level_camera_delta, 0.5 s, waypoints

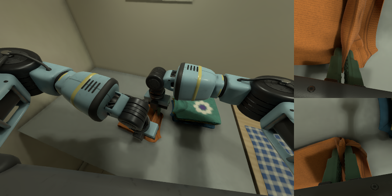R 54 440 285, 8 99 -8, 90 -11 -43, 8. L 0 440 171, 17 98 11, 90 -11 -43, 7. Base. Head 6 49. Camera 1261, 0 75 66, 100 0 0

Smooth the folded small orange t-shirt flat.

R508498498501500502540 L506498498501500502522 B500500500 E501500
